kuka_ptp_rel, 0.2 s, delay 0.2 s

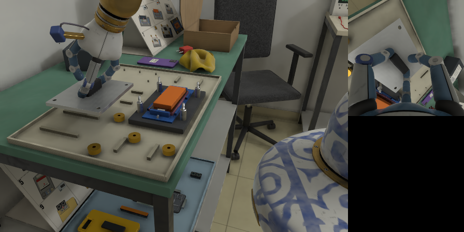R joints 17 24 -7 113 31 13 24, 571 -194 965, 51 -14 -85, 19 -95 26, 43, tips 0 -38 147, 11 7 140, -32 20 147. Torso joints 535. Base. Camera 326 355 1208, 8 -86 -51, -100 -9 -1

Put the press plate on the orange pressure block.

PTP_REL {A1 12.93, A2 -4.38, A3 7.31, A4 6.00, A5 6.88, A6 0.34, A7 -12.76}
GRIP(28.8)
SET_thumb({thumb_x 0.0, thumb_y 1.8, thumb_z -1.0})
SET_index({index_x -2.4, index_y -1.4, index_z -1.2})
SET_middle({middle_x 1.5, middle_y -1.2, middle_z -1.0})
